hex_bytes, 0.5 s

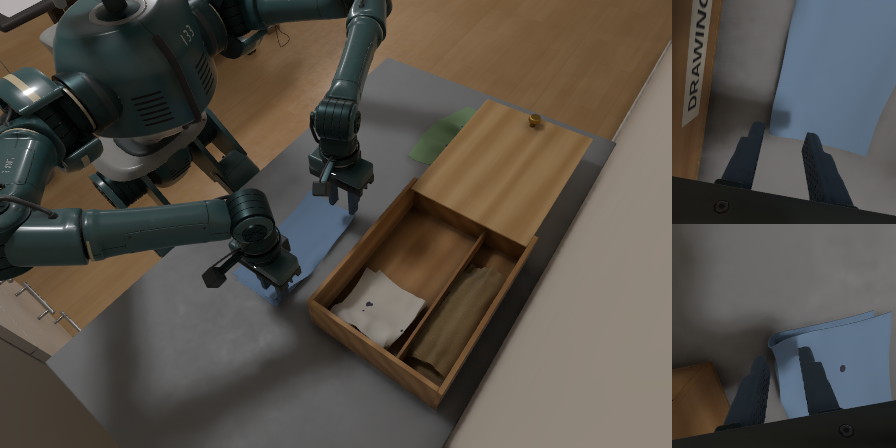R -152 696 377, 0 100 0, -80 0 60, 28. L -27 676 548, 0 100 0, -82 0 57, 36. Base. Camera 739, -5 80 59, 100 6 0

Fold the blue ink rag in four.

85C8196EC800800800BF889F8807A68217F851FAD2800800800
